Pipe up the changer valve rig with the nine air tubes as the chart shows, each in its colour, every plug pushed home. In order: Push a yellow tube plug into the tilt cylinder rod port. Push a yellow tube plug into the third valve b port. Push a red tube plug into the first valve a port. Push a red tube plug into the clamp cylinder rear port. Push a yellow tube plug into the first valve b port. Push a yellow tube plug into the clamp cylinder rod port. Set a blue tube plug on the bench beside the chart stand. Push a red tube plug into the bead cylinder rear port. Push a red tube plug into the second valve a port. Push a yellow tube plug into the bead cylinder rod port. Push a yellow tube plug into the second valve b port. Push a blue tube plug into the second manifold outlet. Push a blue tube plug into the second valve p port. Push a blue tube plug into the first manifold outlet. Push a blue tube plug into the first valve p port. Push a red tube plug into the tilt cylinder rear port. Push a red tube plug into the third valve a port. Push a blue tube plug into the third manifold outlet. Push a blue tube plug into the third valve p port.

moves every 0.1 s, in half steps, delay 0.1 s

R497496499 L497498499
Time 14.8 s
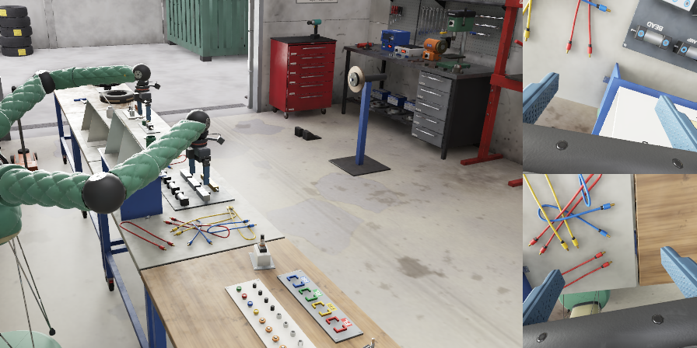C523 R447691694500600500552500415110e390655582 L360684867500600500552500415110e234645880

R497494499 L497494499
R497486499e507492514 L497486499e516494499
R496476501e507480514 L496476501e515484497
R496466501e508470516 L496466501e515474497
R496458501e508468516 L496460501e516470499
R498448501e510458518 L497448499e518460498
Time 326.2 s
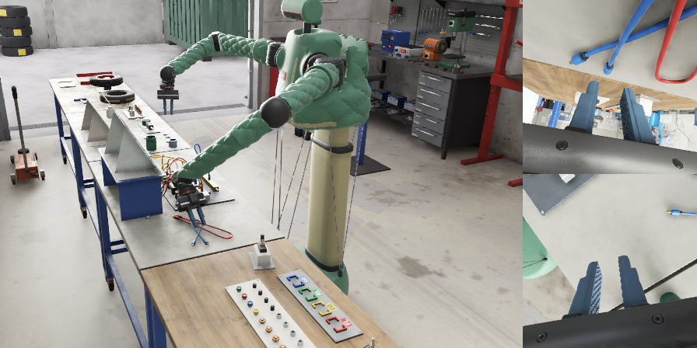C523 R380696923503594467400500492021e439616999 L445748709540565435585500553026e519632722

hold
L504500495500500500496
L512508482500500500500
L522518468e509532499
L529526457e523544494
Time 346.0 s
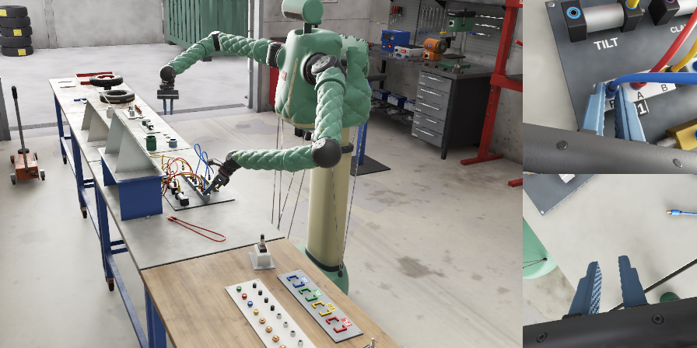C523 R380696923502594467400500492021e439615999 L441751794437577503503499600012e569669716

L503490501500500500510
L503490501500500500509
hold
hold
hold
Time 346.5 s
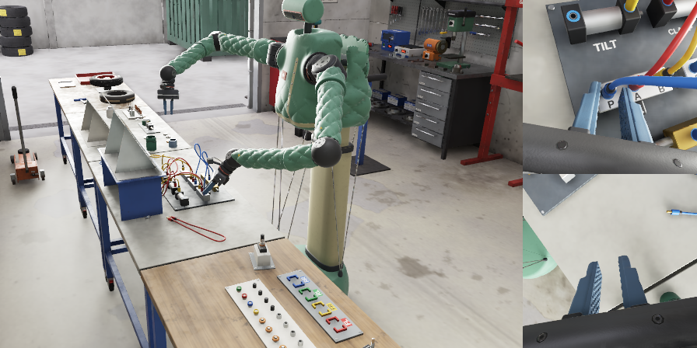C523 R380696924502594467400500492021e438615999 L441750795437577503503499600021e568669716

L506498498
L509490499
L519474499
L531456499
L544434497
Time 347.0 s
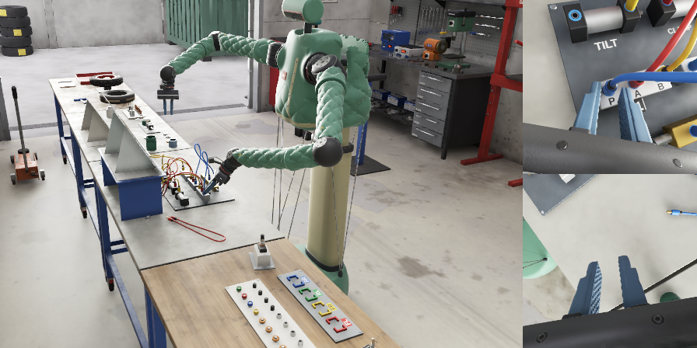C523 R380696923503594467400500492021e438615999 L442748794437577503503499600021e570668715

L555420496501500497500e537450480
L574416496499500491500e542438477
L593422495499502484500e549434479
L602438494500506476500e553436481
L598452492500512471540e548438485
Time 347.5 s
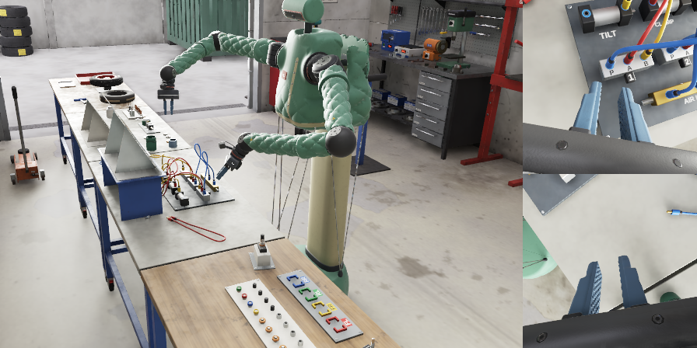C523 R380696923503594467400500492021e438615999 L458729794441581502503499600021e582655710

L569472488498524472540
L539486483497538473540
L515496480496548476540
L503502479494552480540
L499502477492556481540
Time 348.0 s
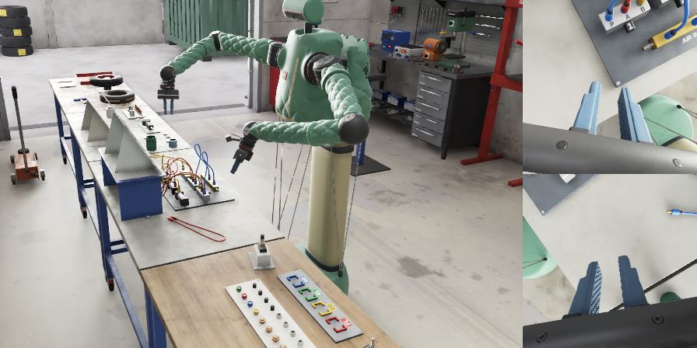C523 R380696923503594467400500492021e438615999 L473723790465593513532499595021e589641707

L498502475489556481540
L498500475488556482522e452486496
L498500475487556485500e450486497
L499500474486556486500
L498502472484556487500
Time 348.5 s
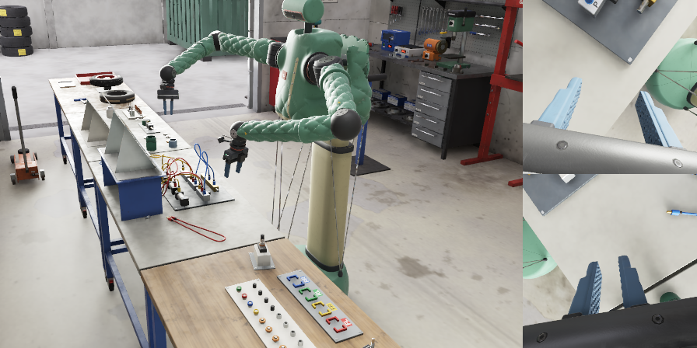C523 R380696923502594467400500492021e438615999 L472724783487598515574499568062e580637707

L497502471482554491500
L494502470482554491500
L492502470481554493500
L487504470479554495500e453494502
L485508471479556497500e452490504
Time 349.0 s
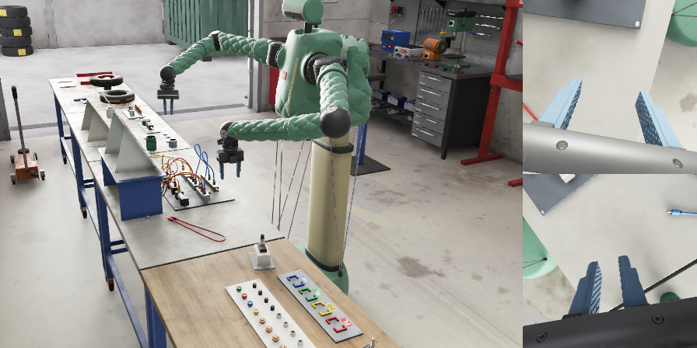C523 R380696923503594467400500492021e438615999 L470724777500600504595499530062e572636707

L482510469480554499500
L479512468478556500500
L477512470478556503500
L477510470480554506500
L476510468481554508500
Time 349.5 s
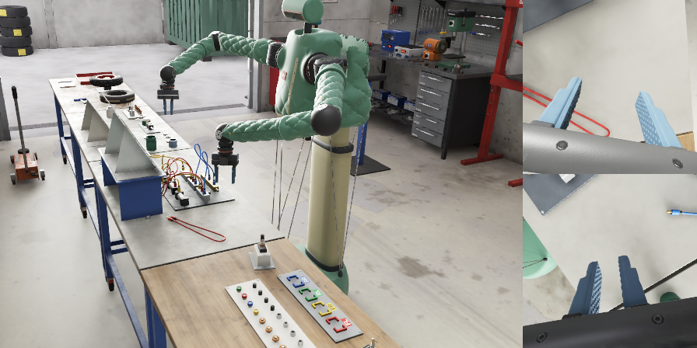C523 R380696923503594467400500492021e438615999 L465728769498599486598499481062e564634707

L475512471481554508500
L475512473482556510500e493494500
L473510475485554513500e502492499
L472510473484554516500e511496498
L473510475487554516500e516502499
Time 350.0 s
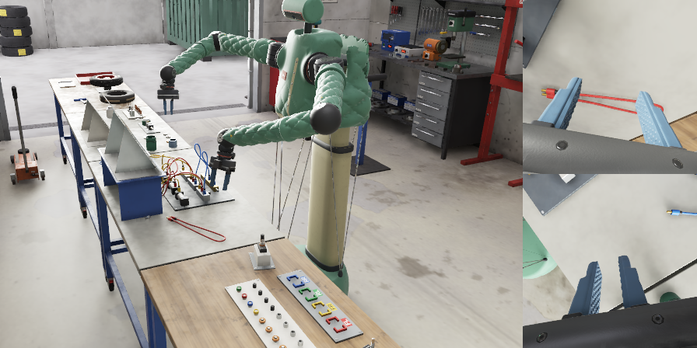C523 R380696923503594467400500492021e438615999 L457731762480595475577499437062e565633707

L473510475488556518500e521500498
L472510476491554518500
L467512476491554518500
L458518473492556520500
L451522470495556521500
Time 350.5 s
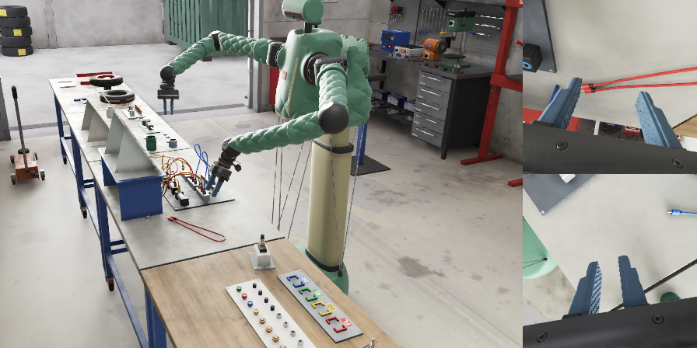C523 R380696923502594467400500492021e438615999 L449734756456588481539500408062e572632706

L447524471497554521500
L446524469500554522500
L448524472502554521500e455474501
L450524476503552519500e426454504
L458518480504542517500e409444508
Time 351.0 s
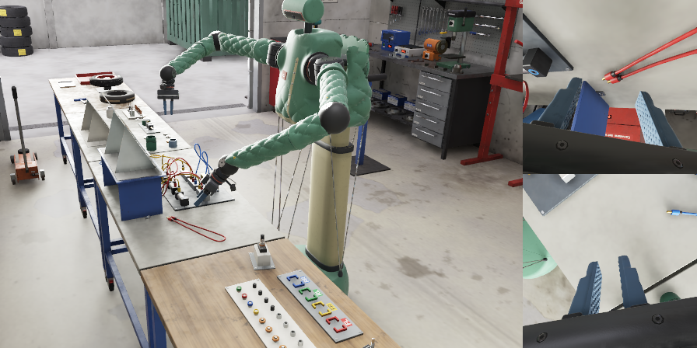C523 R380696923502594467400500492021e438615999 L434742748436576509485500401062e566628707

L471510486503528512500e411444511
L482506491503520508500
L483504490503518508500
L482504488503518508500e409454523
L482508488503522508500e427480520
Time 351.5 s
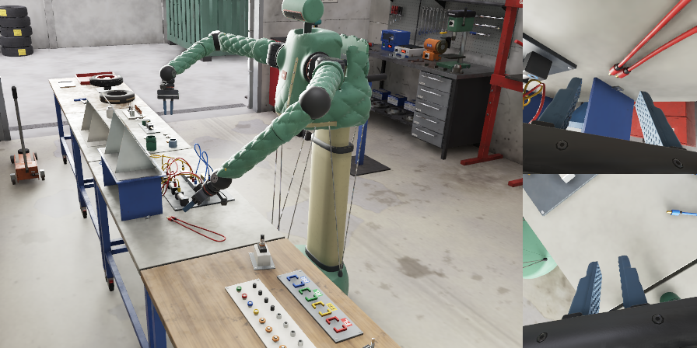C523 R380696923502594467400500492021e439615999 L427745744433570526464500407062e552617709

Re488500489 L478514488504530507500e425502521
L479514487504528507500
hold
L501502497501504502500
hold
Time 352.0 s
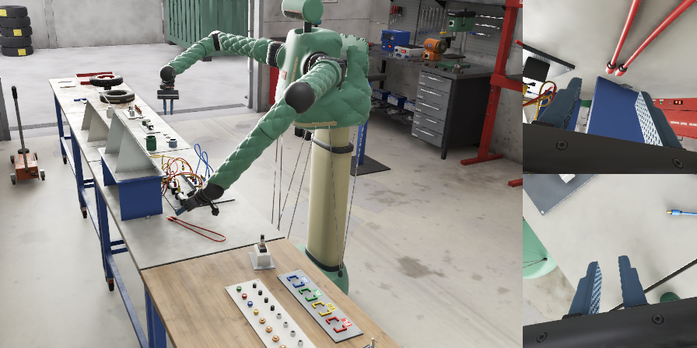C523 R380696923503594467400500492021e439615999 L422748741436565541446500416062e540615712

hold
L493512507500500500460e480528506
Re487500487 L483528514501500502460e481550508
L479542519501500502460e475568510
L480538513499500503472e478562510
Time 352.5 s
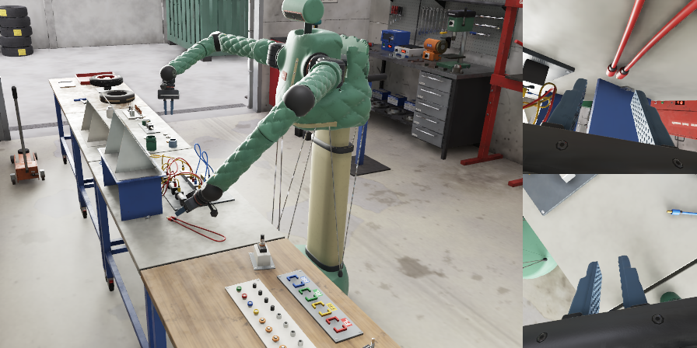C523 R380696924502594467400500492021e439616999 L420751743436565542446501416041e539619712

L489540512e481558511
L494526506e482542510
L498514504e484532508
L499506498500500500524e486522507
L501500494
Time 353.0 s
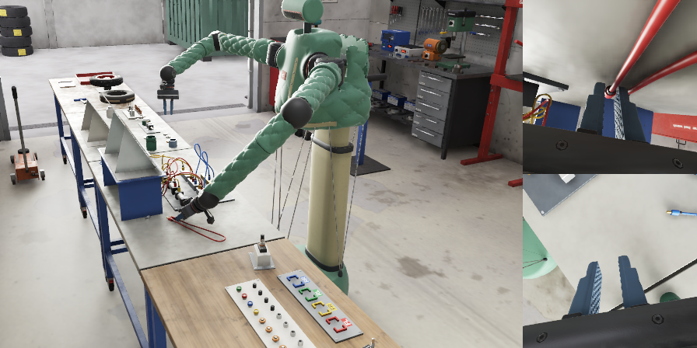C523 R380696923502594467400500492021e439615999 L417759745436564542446500416013e538630713

L498498494
L498496494
L498496494
L499490496
L500484500500500500487
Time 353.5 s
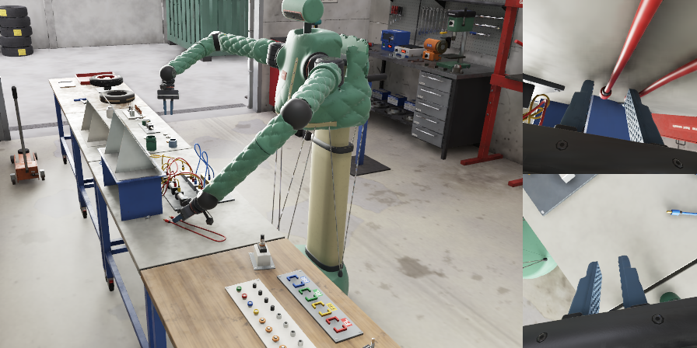C523 R380696923503594467400500492021e439615999 L416759744436564542446500416037e538631714

L501480502
L503482505
L504488502
hold
hold
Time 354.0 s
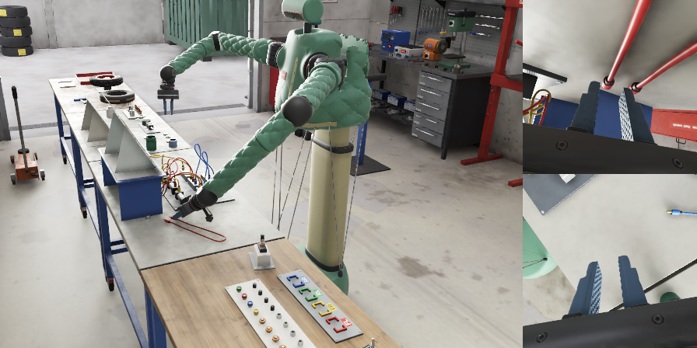C523 R380696923502594467400500492021e439615999 L416756745436565541446500416024e538628713

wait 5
L503496501
hold
hold
hold
L492494510501500502497
L482494517501498502497
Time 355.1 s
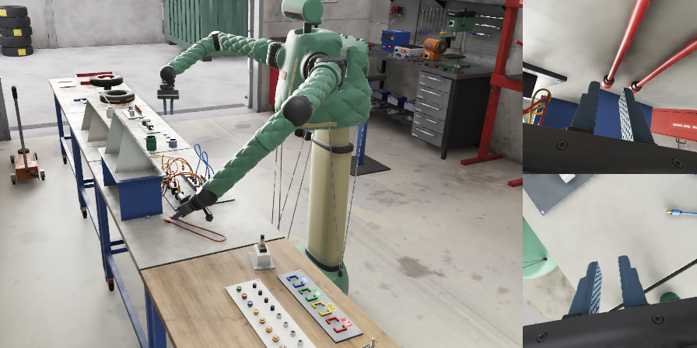C523 R380696923503594467400500492021e439615999 L416756745436564542446500416024e538628713

L479504519
L485514513
L491522508
L498520504
L501512502
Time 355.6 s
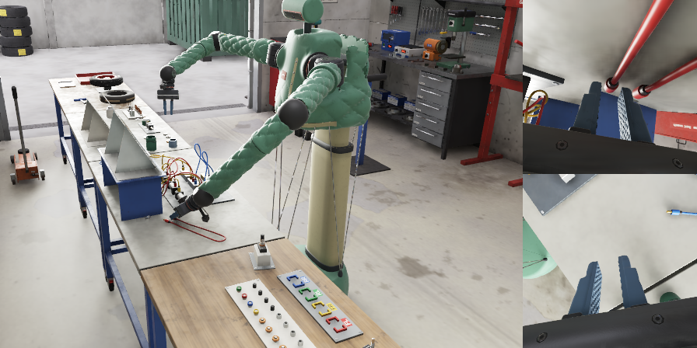C523 R380696923503594467400500492021e439615999 L411759748435564541446500416021e535631715

hold
hold
L503498501498500501479
hold
L502498499
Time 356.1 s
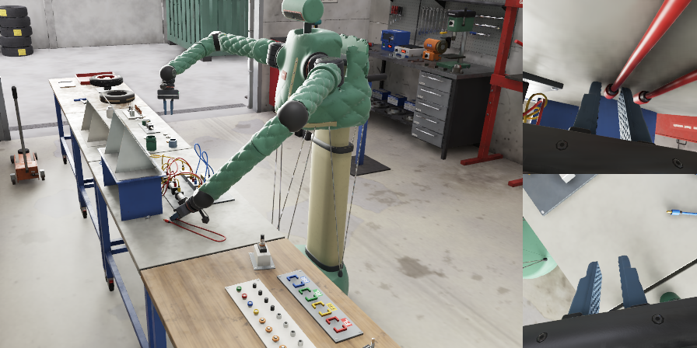C523 R380696923502594467400500492021e439615999 L411760749435564541446500416014e535633715

hold
hold
hold
L508476494497512495500
L515452487492522488500e443420516
L520426477488530482500e437388521
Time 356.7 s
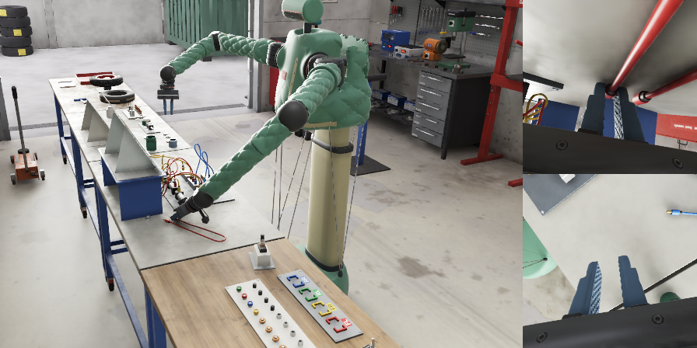C523 R380696923502594467400500492021e439615999 L411759748437565542444499417012e533631715

L529418468483532478500e453392520
L535410455479526476500e483402511
L542412445478516474500e513422501
L547410434476506475500e530434494
L551410429475498473500e539440493
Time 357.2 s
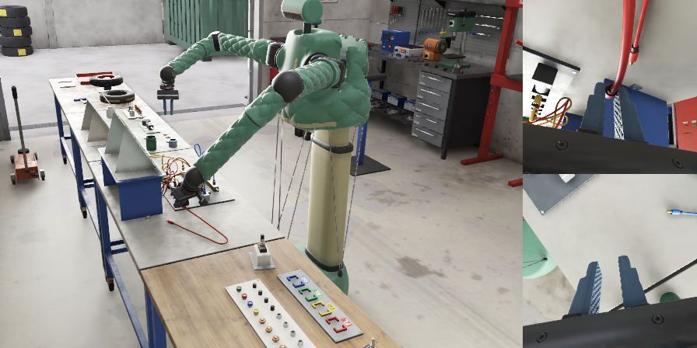C523 R380696923503594467400500492021e439615999 L418739739459581543428500431012e531604716

L550412428473488470500e535446495
L544420439472478469500e526454499
L539424447470470467500e512460504
L536432457472464466500e497464509
L534432460475460463500e481466515
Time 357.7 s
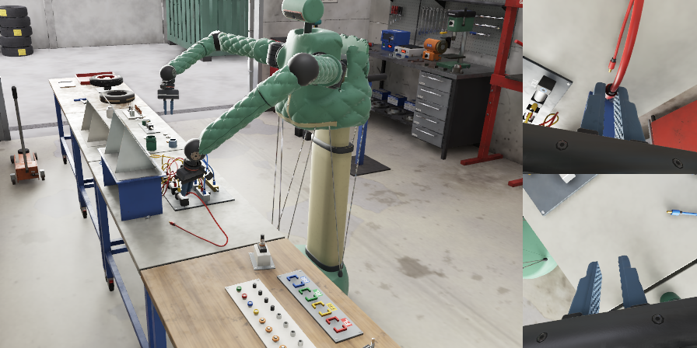C523 R380696923502594467400500492021e439615999 L430717722480597516439501421012e543586715

L535432462477460462500e472472516
L536432464480460460500e475488512
L537430465482460459500e474502508
L540432466487460458500e472516505
L540430466488460457500e469522504
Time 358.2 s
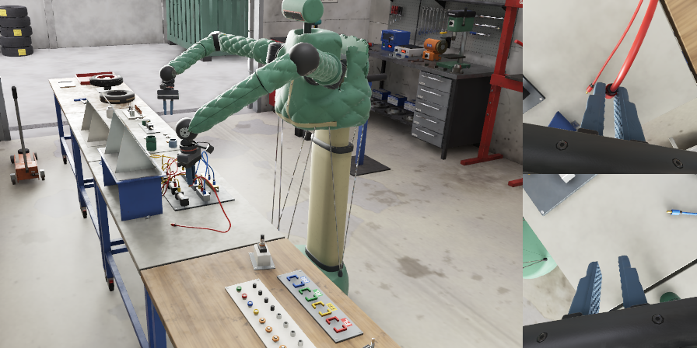C523 R380696923503594467400500492021e439615999 L437703714508600498467501405012e542581717

L539434472493460457500e466530503
L536438478495460457500e465540502
L532456498499456462500e467554498
L529482522502452470500e469558497
L524510549503448476500e473552499
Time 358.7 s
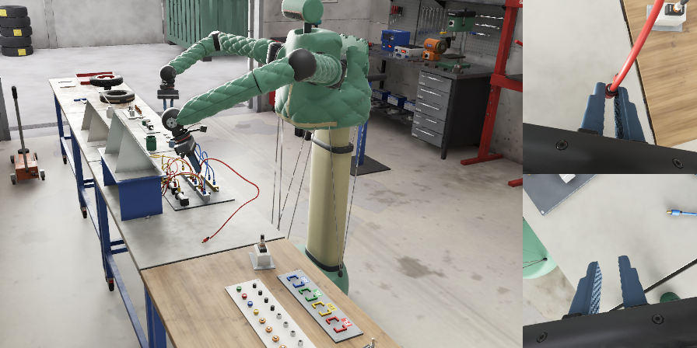C523 R380696923503594467400500492021e439615999 L446687709545589504508500400012e540590715

L517530568503446483500e481558496
L515542579505444487500e488564493
L514548582507442488500
L513546583508442490500
L511546581509442492500
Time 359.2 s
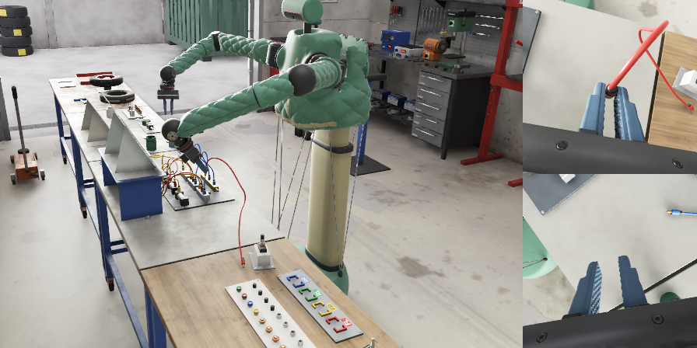C523 R380696923503594467400500492021e439615999 L450695725549582528550500413012e541600713

L510546583509442492500
L508544579510442493500e508532494
L506544580511442495500e514534493
L506546580511442495500
L498546576509442496500
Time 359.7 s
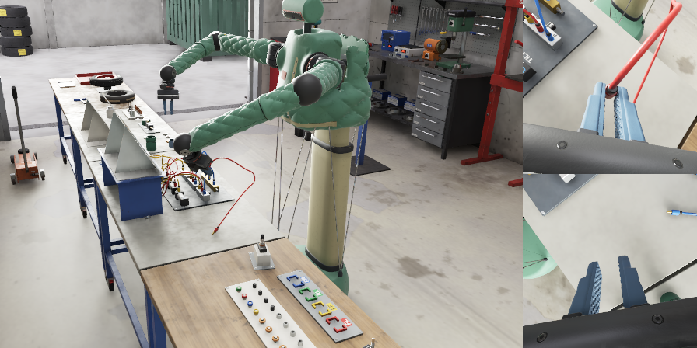C523 R380696923502594467400500492021e439615999 L451707746534576556585500448012e547608710

L483546572507442500500
L462548562503442501500
L442550553498442501500e473524506
L427552549496440501500
L422550545494442502500
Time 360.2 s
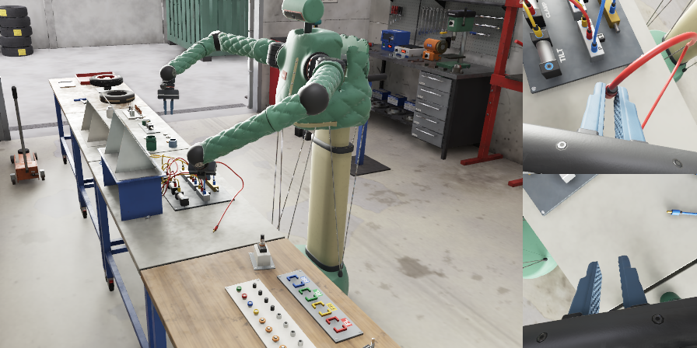C523 R380696923502594467400500492021e439615999 L442722764500573568600499502012e549616709

L423548542493444500500
L423548542493444500500
L434550537493454500500
L445550537496464501500
L464544532497480499500
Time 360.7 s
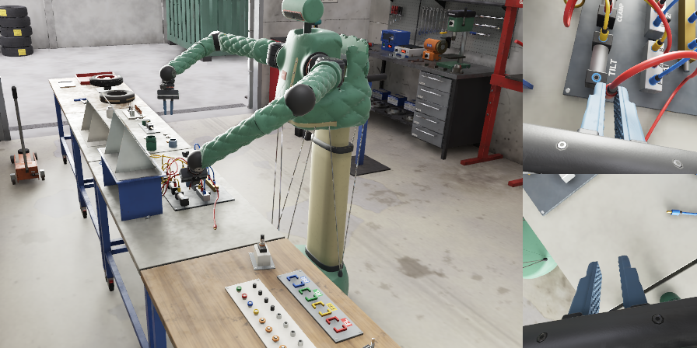C523 R380696923503594467400500492021e439615999 L425734774473576559590498543011e539617713

L479540526498490501500
L492524513
L499508506
hold
hold
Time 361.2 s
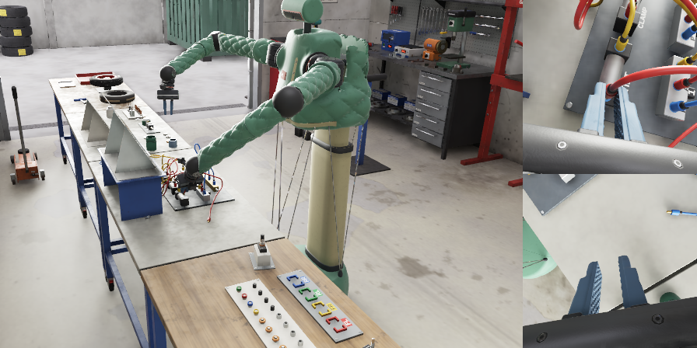C523 R380696923503594467400500492021e439615999 L419742780467577555586499552011e530620716

hold
hold
L502508499502500499500
L502516499
L504522499503498501500
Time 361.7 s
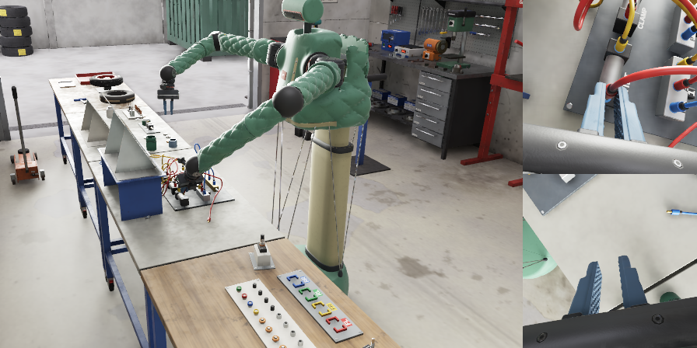C523 R380696923503594467400500492021e439615999 L419743780468577556586499551011e530622716

L503516498
L503510498
hold
hold
hold
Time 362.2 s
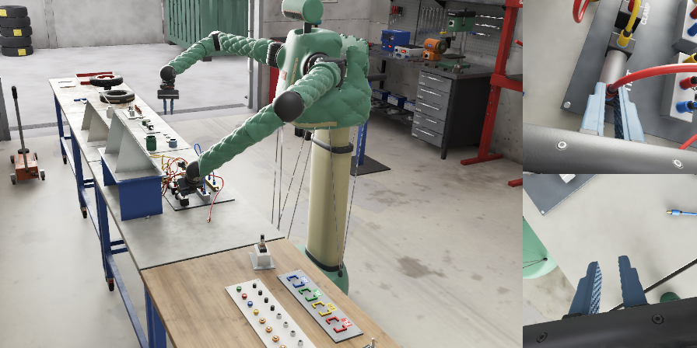C523 R380696923502594467400500492021e439615999 L419746780467576556585498552011e530624716

L502510499
L503520501
L503532501496500498500
L501540502493500497500
L501542502
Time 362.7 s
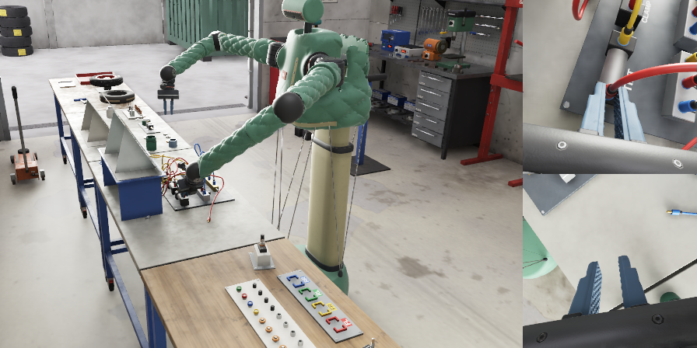C523 R380696923502594467400500492021e438615999 L419748780467576556585498552011e530626716

L501530502
L503516501499500498500
L503500498
L503494498500500500500
L504492499500500500500
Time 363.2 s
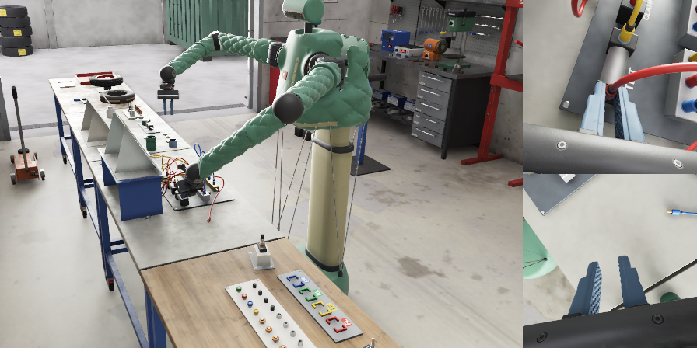C523 R380696923503594467400500492021e438615999 L419749780467576556585499552012e529627717

L503490501
hold
hold
hold
L502490499501500502510
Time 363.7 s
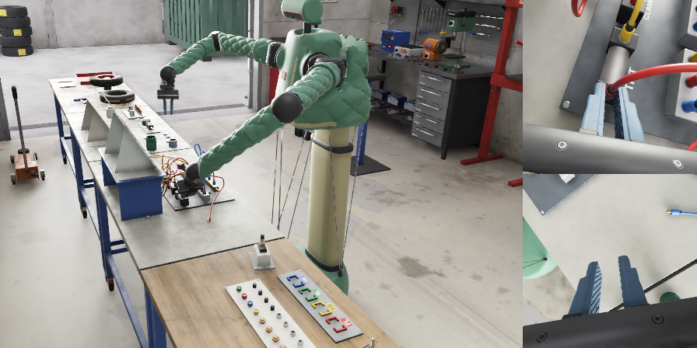C523 R380696923502594467400500492021e439615999 L419749780467576556585499552012e529625716

L503490498501500502509
L503492498
hold
hold
L503496498
